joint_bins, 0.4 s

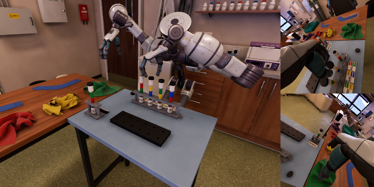R joints 20 134 36 119 102 -57 58, 658 -218 1151, 0 0 -100, 100 0 0, 119, tips 21 -14 152, 30 130 154, 6 130 155. L joints 125 50 -60 119 89 -82 24, 652 97 1083, 0 0 -100, -71 71 1, 53, tips 21 -21 153, 34 -94 155, 9 -94 155. Torso joints 285. Camera 1387 544 1374, -73 -52 -45, -59 81 1

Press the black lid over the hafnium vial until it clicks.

128 128 128 128 128 128 128 255 128 128 128 128 128 128 128 128 128 126 139 134 137 136 128 128 112 128 128 128 128 128 128 128 128 128 128
